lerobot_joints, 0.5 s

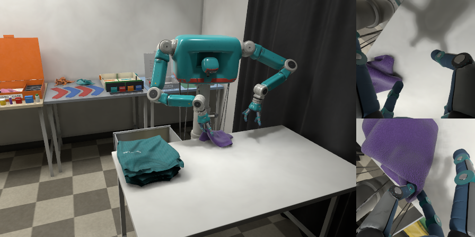R joints 20 18 -55 101 39 -80 139, 283 -32 894, -7 32 -94, 21 -92 -33, 1, tips 0 -6 125, 76 0 122, 0 8 125, -76 0 122. L joints 19 71 -66 130 46 -59 -11, 230 287 931, 4 -19 -98, -22 96 -19, 66, tips 0 40 123, 96 0 108, 0 -40 123, -92 0 112. Torso joints 656. Base. Camera 1773 -472 1615, -91 15 -39, 15 99 3
{"right_j1.pos": 20.0, "right_j2.pos": 18.4, "right_j3.pos": -55.5, "right_j4.pos": 100.7, "right_j5.pos": 39.0, "right_j6.pos": -80.4, "right_j7.pos": 138.7, "right_grip.pos": 1, "right_thumb_x.pos": 0.0, "right_thumb_y.pos": -6.3, "right_thumb_z.pos": 124.7, "right_index_x.pos": 75.5, "right_index_y.pos": 0.0, "right_index_z.pos": 122.1, "right_middle_x.pos": 0.0, "right_middle_y.pos": 8.2, "right_middle_z.pos": 125.4, "right_ring_x.pos": -75.7, "right_ring_y.pos": 0.0, "right_ring_z.pos": 121.6, "left_j1.pos": 18.6, "left_j2.pos": 70.6, "left_j3.pos": -66.1, "left_j4.pos": 129.7, "left_j5.pos": 46.0, "left_j6.pos": -58.7, "left_j7.pos": -10.6, "left_grip.pos": 52, "left_thumb_x.pos": 0.0, "left_thumb_y.pos": 39.7, "left_thumb_z.pos": 123.0, "left_index_x.pos": 96.3, "left_index_y.pos": 0.0, "left_index_z.pos": 108.4, "left_middle_x.pos": 0.0, "left_middle_y.pos": -39.5, "left_middle_z.pos": 123.3, "left_ring_x.pos": -92.3, "left_ring_y.pos": 0.0, "left_ring_z.pos": 111.9, "t1.pos": 656.4, "forward.pos": 0.0, "left.pos": 0.0, "turn_left.pos": 0.0}

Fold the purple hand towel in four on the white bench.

{"right_j1.pos": 24.6, "right_j2.pos": 17.3, "right_j3.pos": -54.4, "right_j4.pos": 105.5, "right_j5.pos": 41.3, "right_j6.pos": -87.6, "right_j7.pos": 138.8, "right_grip.pos": 0, "right_thumb_x.pos": 0.0, "right_thumb_y.pos": 22.0, "right_thumb_z.pos": 103.2, "right_index_x.pos": 76.2, "right_index_y.pos": 0.0, "right_index_z.pos": 121.6, "right_middle_x.pos": 0.0, "right_middle_y.pos": -30.5, "right_middle_z.pos": 91.1, "right_ring_x.pos": -76.5, "right_ring_y.pos": 0.0, "right_ring_z.pos": 121.9, "left_j1.pos": 18.4, "left_j2.pos": 73.0, "left_j3.pos": -61.0, "left_j4.pos": 127.0, "left_j5.pos": 56.9, "left_j6.pos": -49.8, "left_j7.pos": -7.8, "left_grip.pos": 26, "left_thumb_x.pos": 0.0, "left_thumb_y.pos": 21.3, "left_thumb_z.pos": 119.6, "left_index_x.pos": 93.7, "left_index_y.pos": 0.0, "left_index_z.pos": 110.9, "left_middle_x.pos": 0.0, "left_middle_y.pos": -15.3, "left_middle_z.pos": 118.2, "left_ring_x.pos": -94.2, "left_ring_y.pos": 0.0, "left_ring_z.pos": 110.0, "t1.pos": 656.5, "forward.pos": -0.1, "left.pos": 0.0, "turn_left.pos": 0.0}
